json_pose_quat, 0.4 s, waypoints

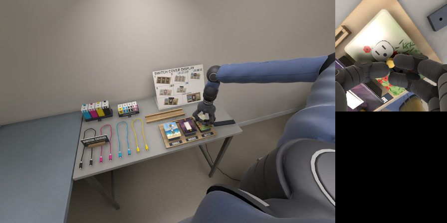R 551 -597 920, 1 0 -100, -85 -52 -1, 1, tips 0 -14 158, 15 12 160, -15 6 158. Base. Head -32 43. Camera 125 -54 1635, 62 -38 -69, -53 -85 0
{"arm": {"position": [0.551, -0.597, 0.920], "rotation": [0.004, -0.872, 0.489, -0.004], "gripper": 0.001, "thumb": [0.000, -0.014, 0.158], "index": [0.015, 0.012, 0.160], "middle": [-0.015, 0.006, 0.158]}, "base": [0.000, 0.000, 0.000], "head": [-0.557, 0.750]}

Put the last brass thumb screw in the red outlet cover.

{"arm": {"position": [0.557, -0.595, 0.919], "rotation": [0.004, -0.624, 0.782, 0.000], "gripper": 0.000, "thumb": [0.000, -0.011, 0.157], "index": [0.015, 0.005, 0.156]}}
